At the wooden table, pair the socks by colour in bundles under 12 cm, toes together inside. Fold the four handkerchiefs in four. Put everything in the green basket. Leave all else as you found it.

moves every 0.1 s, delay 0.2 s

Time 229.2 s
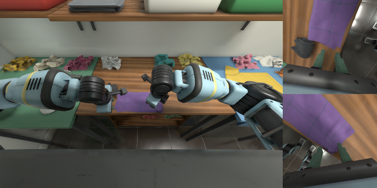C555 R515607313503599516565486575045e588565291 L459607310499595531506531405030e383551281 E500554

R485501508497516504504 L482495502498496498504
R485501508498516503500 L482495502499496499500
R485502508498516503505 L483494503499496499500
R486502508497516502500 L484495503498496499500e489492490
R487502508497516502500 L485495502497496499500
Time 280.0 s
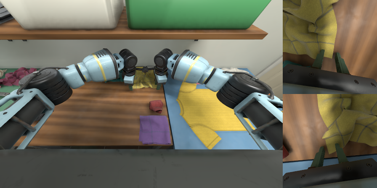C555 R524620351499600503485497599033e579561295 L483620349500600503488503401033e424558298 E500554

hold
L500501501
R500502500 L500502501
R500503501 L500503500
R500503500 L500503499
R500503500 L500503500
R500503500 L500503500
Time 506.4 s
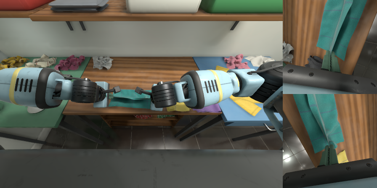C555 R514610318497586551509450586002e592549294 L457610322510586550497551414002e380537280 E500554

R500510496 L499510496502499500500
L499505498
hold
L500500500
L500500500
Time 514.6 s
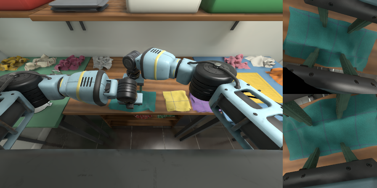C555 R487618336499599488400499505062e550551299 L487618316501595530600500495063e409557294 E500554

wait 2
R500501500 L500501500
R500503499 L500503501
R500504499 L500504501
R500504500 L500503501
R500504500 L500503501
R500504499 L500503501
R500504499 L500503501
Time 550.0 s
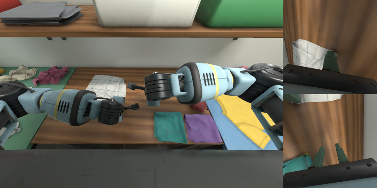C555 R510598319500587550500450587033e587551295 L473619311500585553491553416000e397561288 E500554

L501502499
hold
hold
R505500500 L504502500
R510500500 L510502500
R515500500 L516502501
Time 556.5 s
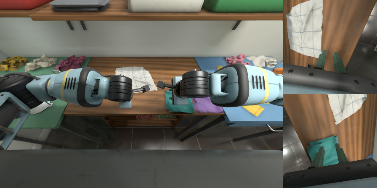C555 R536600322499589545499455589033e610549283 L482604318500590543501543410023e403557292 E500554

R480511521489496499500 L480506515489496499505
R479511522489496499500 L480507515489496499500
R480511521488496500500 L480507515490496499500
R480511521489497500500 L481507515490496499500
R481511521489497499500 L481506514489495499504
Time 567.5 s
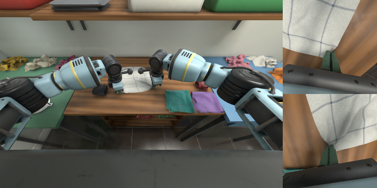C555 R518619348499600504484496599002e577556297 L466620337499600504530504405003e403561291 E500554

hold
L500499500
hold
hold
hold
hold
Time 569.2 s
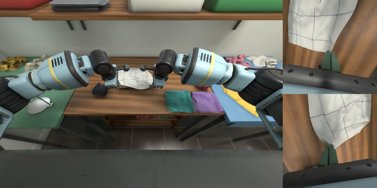C555 R517604342490594534503467594002e593552293 L465604342510594534504534406002e392556286 E500554

R500466492516502500500 L500467493516498500500e489487495
R499464492516502500500 L500464490516498500500
R500464491515501499500 L500464488515498501500
R500465490512501499500 L500466487512498501500
R500467489509501500500 L500467487509499500500
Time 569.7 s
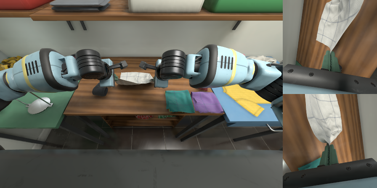C555 R517585337491580560506440580002e597545292 L465585338509579561507560421002e386550284 E500554

R500468487507501500500 L500468487507499500500
R500469485506501500500e501481500 L500470485505499500500
R500470484504500500500 L500470485504500500500
R501470484503500500500 L500470485503500500500
R501470484 L500470484
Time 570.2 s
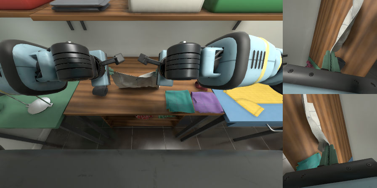C555 R517568330492571570507430571002e598536292 L465568330508570571508570429002e385543284 E500554

R501471485498500499500 L499471484498500500500e502479501
R501474487494500499500 L499474486494501501500
R501477488492499500500 L499477488492501500500
R501483491492499500500 L499483491492501500500
R501489493494500500500 L499489493494500500500
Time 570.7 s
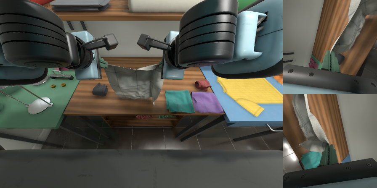C555 R518553322492575566506435575002e597527291 L465553322508574566507566425002e386534284 E500554

R500494496497500500500 L499494496497500500500
hold
hold
hold
hold
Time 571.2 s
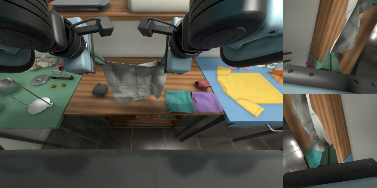C555 R518549320492579561506439579002e597525291 L464550320508578562507562422002e386531284 E500554

hold
L500501501
hold
hold
hold
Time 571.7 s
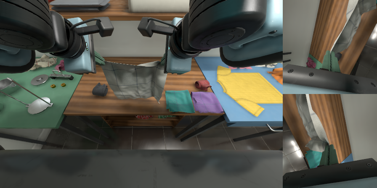C555 R518550320492579561506439579002e597525291 L464550320508578562507562421002e386531284 E500554

hold
hold
hold
hold
hold
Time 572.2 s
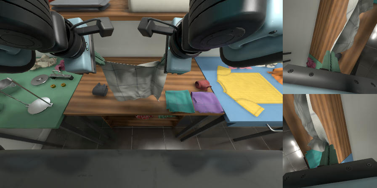C555 R518550320492579561506439579002e597525291 L464550320508578562507562422002e386531284 E500554

hold
hold
hold
hold
hold
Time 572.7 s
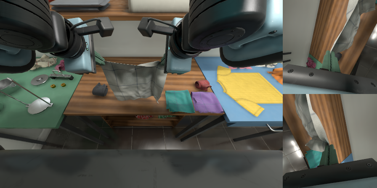C555 R518550320492579561506439579002e597525291 L464550320508578562507562422002e386531284 E500554

hold
hold
hold
hold
hold
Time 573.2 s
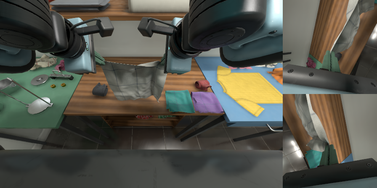C555 R518550320492579561506439579002e597525291 L464550320508578562507562422002e386531284 E500554

hold
R500499496497500500500 L500499495497500500500e500494499
R500498490493499500500 L500497490493501500500e499489498
R501497485490499501500e503490496 L499496484489501500500e497484496
R501498481488499501500e504483494 L499497480487502500500e498487496
R501498478487499500500e502487496 L500498477487502500500
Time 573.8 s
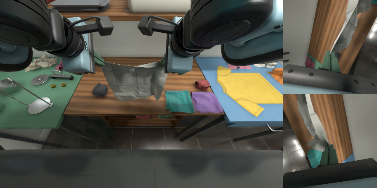C555 R518549316491583556505445583002e597523290 L464549317508582556506556417002e386527283 E500554

R501501475486498500500e500496499 L500501475487501500500e499491497
R500503473487498500500 L500504472487501500500e497488495
R500506472488499500500 L500506471488501499500e496493495
R500511477491499500500 L500510477490501499500
R500515486493499500500 L500514487493501500500
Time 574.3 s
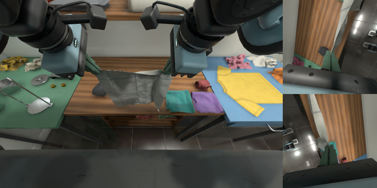C555 R518549303490593534503466594002e598520289 L464549303510593535504534406002e384522281 E500554

R500521494495500500500 L500521495495501500500
R500525499497500500500 L500526499497500500500
R500528500 L500528500
R500528501499500500500 L500528500499500500500
R501528500498500500500 L500528500498501500500
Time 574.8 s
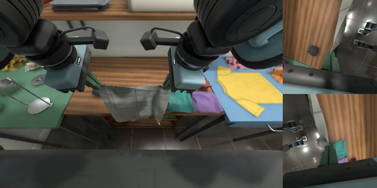C555 R518560298489596525503475597002e599527290 L464560298510596525503525403002e383528282 E500554

R500527500 L500527500498501500500
R500526501499499500500 L500526501498500500500
R500526501498499500500e503512499 L500526501
R500526501 L500526502499500500500
R500525502499500500500 L499525502e499511498
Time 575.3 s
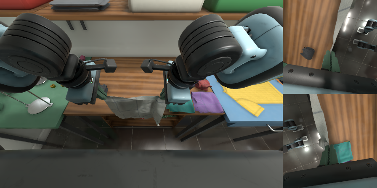C555 R518575298489597522502478598002e600536290 L464575298511597522502521402002e382537281 E500554

R500524504 L499524504e499510498
R500523507 L500523507e500511499
R501523511501500500500 L500523511501500500500e500516499
R501523515502500500500e501518498 L500523515502500500500e501518499
R500522518503501500500e500519498 L500522518502500500500
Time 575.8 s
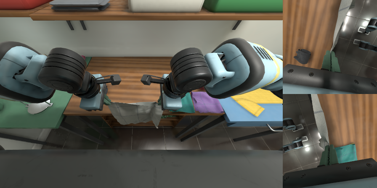C555 R518588301489597520502480598002e601543290 L464588301510597521502521402002e381545281 E500554

R500519520503501500500 L499519520503500500500
R500515521503500500500 L500515521503499500500
R500511521503500500500 L500511521503499500500
R500509523503500500500 L500509523503500500500
R500508525503500500500 L499508525503500500500
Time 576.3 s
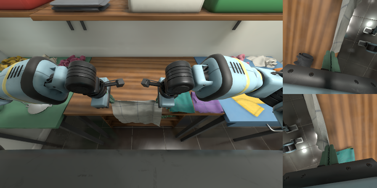C555 R518599311490596525503475597002e600551289 L464599311510596525503525403002e383551281 E500554

R500507526504500500500 L499506527504500500500
R500505527504501500500 L500505527504499500500
R500503527504501500500 L500504527503499500500
R500502527504500500500 L499502527504500500500
R500501526504500500500 L499500527504500500500
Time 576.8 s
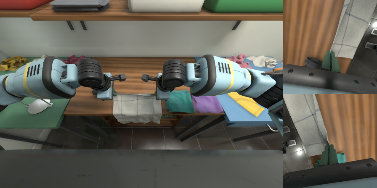C555 R518603326490594531504469595002e598552290 L464603325510594531504531405002e385553283 E500554

R500500527504500500500e496496503 L500500526504500500500
R500499527504500500500 L500499527504499500500
R500498527504501500500 L500498527504499500500e508498506
R500497527504501500500 L500498527504500500500e508496506
R501498527504500500500 L500498527504500500500
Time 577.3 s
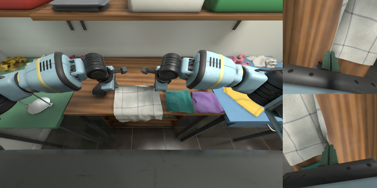C555 R518603340490592538504462593002e595551292 L464603340510592538504538407002e389553285 E500554

R500499526504500500500 L500498526504500500500
R500499526504501500500 L499499526504499500500
R500499523504501500500 L499499523504499500500
R500499520503500500500 L500499520503500500500
R500499516 L500499515502500500500
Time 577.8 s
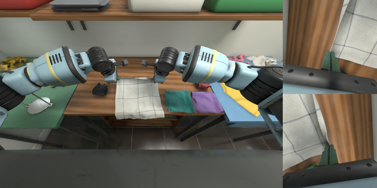C555 R518602355491589544505456590002e591551294 L464602355509589544505544410002e394553288 E500554

R500499510501500500500 L500499510
R500499505 L500499506501500500500
R500500502501500500500
hold
hold
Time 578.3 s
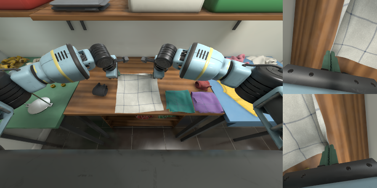C555 R518602361491588546505454589002e589551294 L464602361509588546505546411002e396553289 E500554

hold
R501498497 L500498496501499500500
R502495495501500500500 L501496492
R502493493502499500500 L502494488502499500500
R502492490502499500500 L502492485502498500500
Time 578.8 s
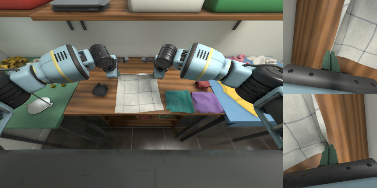C555 R519601360491588547505453588002e590551294 L464601359509588548506547412002e395552289 E500554

R502491488502499500500 L502491482502498500500
R503491486502499500500 L502491481502498500500e493494497
R502491483502499500500e511494496 L502491480
R501491481501499500500e511493496 L502492479501499500500
R501492480501499500500 L501492479501498500500
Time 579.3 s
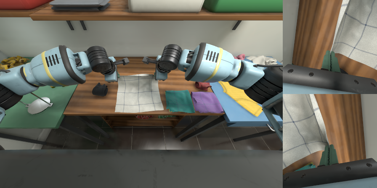C555 R520596353489586551503449586002e595549292 L465596350508586551508551414002e391550287 E500554

R501494479501499500500 L501493479501498501500
R501494478501499500500 L502494480501499501500
R502496478501499500500 L502497480501499500500
R501500479501499500500 L501500479501499500500
R501503479501500500500 L501503479502500500500
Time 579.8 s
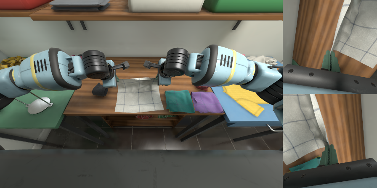C555 R521592341488584552501447585002e601548290 L466593338506584553510553416002e388550285 E500554

R501506479502500500500 L502506479502500500500
R501508478 L502508479
R501510479501500500500 L501510479501499500500
R501511481e505504497 L501511480e499505498
R501512482501499500500 L501512481
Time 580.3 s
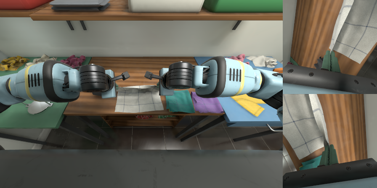C555 R521596329488583555501445584002e604551287 L466596326505583556511555417002e387553284 E500554

R501512483 L501512483
R501513484500500500500 L502514485
R501515486 L501515486
R501517487 L501517487
R501519488 L501518488501500501500
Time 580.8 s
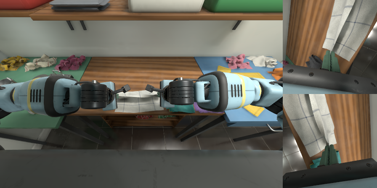C555 R522603320488582555501444583002e605555286 L467603317505583556511555417002e386557282 E500554

R500518490 L501519489
R500516492 L500516492
R500512494 L500512495
R500509496 L500509497
R500505498 L500505498
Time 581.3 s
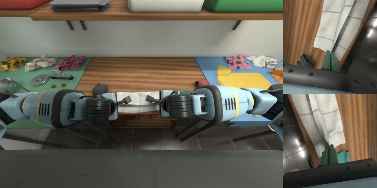C555 R522612315488583555501445583002e606561284 L467612312505582557511556418002e387563281 E500554

hold
L500500500
hold
L500501500
R500502499 L500503499
R499505498 L499505498
R499507497 L499506497
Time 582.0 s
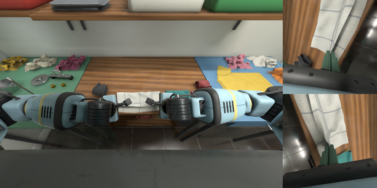C555 R522613315488582555501444583002e606562283 L467614311505582557511556418002e387564280 E500554

R499506497e499501500 L499506497e498499499
R499506497e499500501 L499506498
R499505498 L499505498
R500504498 L499504498
R500501499
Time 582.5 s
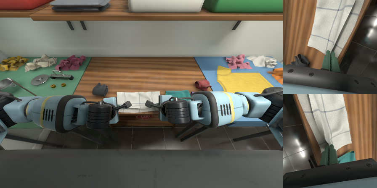C555 R522617313488583555501445583002e605563283 L467617310505582557511556418002e387565280 E500554

hold
hold
hold
R500499502500500500514 L500499502499501499514
R500498503 L500498503
R500498503 L499498503500500500500
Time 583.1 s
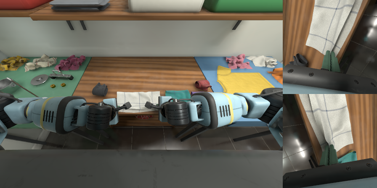C555 R521617313488583555501445583004e605563283 L467617310506583556511555417005e386565279 E500554

R500498503 L500498503
hold
L500499501
R500500500
hold
